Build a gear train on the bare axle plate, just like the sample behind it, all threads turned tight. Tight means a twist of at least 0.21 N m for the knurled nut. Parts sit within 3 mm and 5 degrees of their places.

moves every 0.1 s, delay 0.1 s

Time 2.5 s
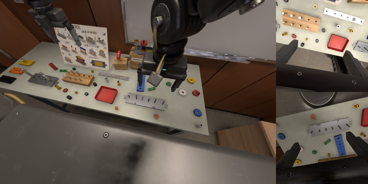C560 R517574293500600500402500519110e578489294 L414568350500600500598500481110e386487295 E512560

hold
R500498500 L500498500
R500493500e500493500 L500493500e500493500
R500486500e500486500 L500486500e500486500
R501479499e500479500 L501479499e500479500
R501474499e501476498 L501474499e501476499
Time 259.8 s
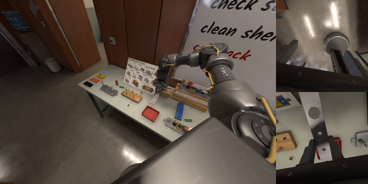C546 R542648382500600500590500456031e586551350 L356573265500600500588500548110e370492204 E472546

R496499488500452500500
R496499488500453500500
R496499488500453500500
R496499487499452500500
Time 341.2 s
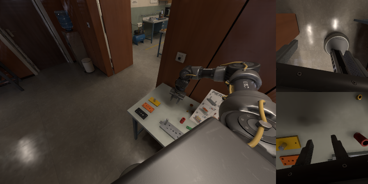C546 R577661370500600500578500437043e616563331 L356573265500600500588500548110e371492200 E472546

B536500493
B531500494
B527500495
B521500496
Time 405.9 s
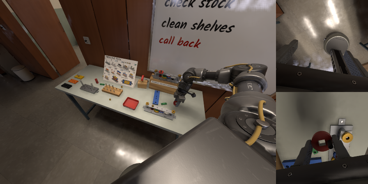C546 R575663367500600500484500401047e616564333 L356573265500600500588500548110e370492204 E472546

R442500503500507500500
R442501503500507500500
R443500503500507500500
R444500503500508500500e457504523
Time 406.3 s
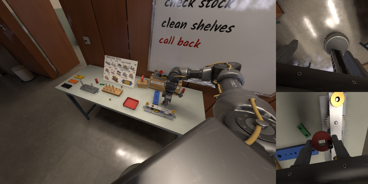C546 R555663368500600500476500403047e604567341 L356573265500600500588500548110e370492204 E472546

R444500503500508500500
R446500504500507500500
R454500502500505500500
R466500501500504500500
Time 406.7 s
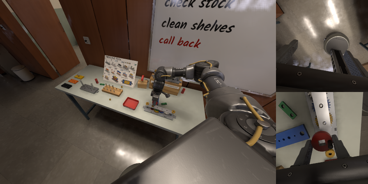C546 R533663369500600500466500406047e587569349 L356573265500600500588500548110e370492204 E472546

R480500501
R492500501501501501500
hold
hold
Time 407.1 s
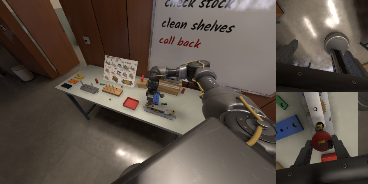C546 R526663369500600500463501407047e578571351 L356573265500600500588500548110e370492204 E472546

hold
R508501496
R516504492499500500500
R518509492
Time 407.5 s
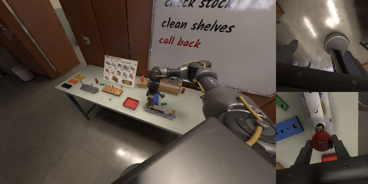C546 R529664368500600500463500407047e582571350 L356573265500600500588500548110e370492204 E472546

R512512495
R506511498
R501508500
R499505501
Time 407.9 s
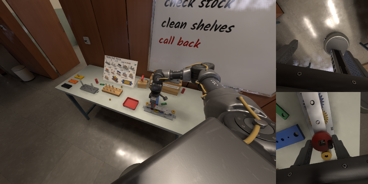C546 R532668367500600500463500407047e583573349 L356572265500600500588500548110e369492204 E472546

R499504500
R500503499
hold
hold
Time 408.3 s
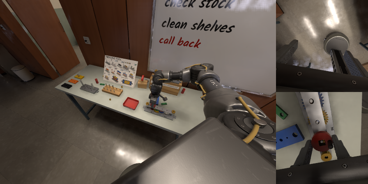C546 R532670367500600500463500407047e584574349 L356573265500600500588500548110e370492204 E472546

hold
hold
R500503500
R500506500
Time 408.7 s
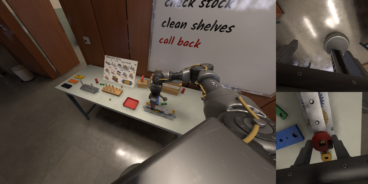C546 R532670367500600500463500407047e583574349 L356573265500600500588500548110e370492204 E472546

R500506500
R500504500
R500502500
hold
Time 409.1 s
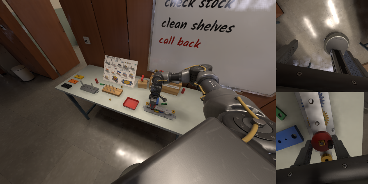C546 R532672367500600500463500407047e583575349 L356573265500600500588500548110e370492204 E472546

hold
R500500500500500500510
hold
hold
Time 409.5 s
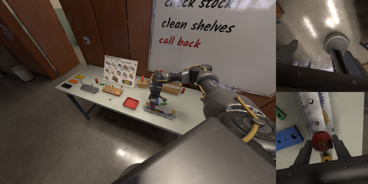C546 R532672367500600500463500407056e583575349 L356573265500600500588500548110e370492204 E472546

hold
R500495500
R500486500
R500473500
R500463499e504477503
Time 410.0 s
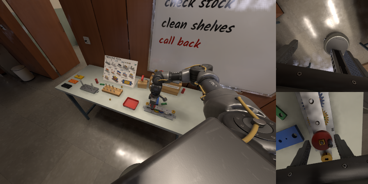C546 R532669367500600500463500407057e584573349 L356573265500600500588500548110e370492204 E472546

R498457496e504465504
R496455491e500458505
R493459482e498458504
R489468472e493464504 Le500500500
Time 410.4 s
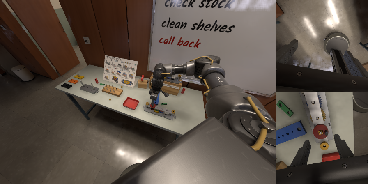C546 R531654365500600500463500407057e585562350 L356573265500600500588500548110e370492204 E472546

R488479469e492475503
R490487474e491486502
R494493483
hold
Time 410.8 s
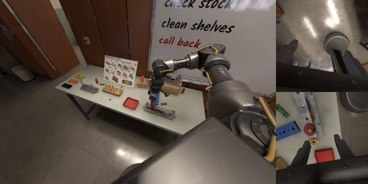C546 R527644355500600500463500407057e583551351 L356573265500600500588500548110e370492204 E472546

R499499498
hold
hold
hold
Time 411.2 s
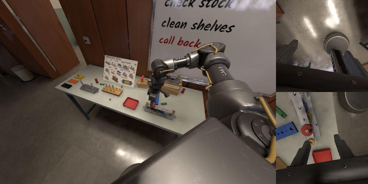C546 R526643353500600500463500407057e582550351 L356572265500600500588500548110e370492204 E472546

hold
hold
hold
hold
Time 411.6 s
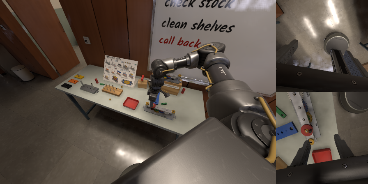C546 R526643353500600500463500407057e582550351 L356572265500600500588500548110e370492204 E472546

hold
R500500500
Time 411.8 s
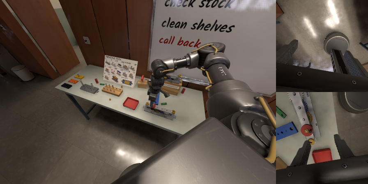C546 R526643353500600500463500407057e582550351 L356572265500600500588500548110e370492204 E472546

done
